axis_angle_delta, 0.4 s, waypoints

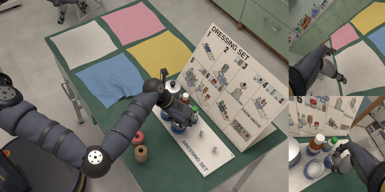R 574 -496 879, 0 0 -100, 62 -79 0, 45, tips 15 17 124, 24 77 125, 7 77 126, -10 43 56, -22 42 51. L 512 173 977, 0 0 -100, -100 0 0, 96, tips 15 12 123, 21 -106 124, 4 -106 125, -13 -107 122, -28 -104 102. Base. Camera 99 -890 1895, 35 46 -82, 79 -61 0

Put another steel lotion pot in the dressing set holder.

right position: 0.0 0.0 -1.2; rotation: 0.09 0.02 1.00 0.2; gripper: 3.0; thumb: 0.1 1.7 -0.3; index: -0.1 -0.9 -0.1; middle: 0.0 -1.0 -0.2; ring: 0.1 0.0 0.0; little: 0.0 0.0 0.0
left position: 0.0 0.0 -0.1
base: 0.0 0.0 0.0
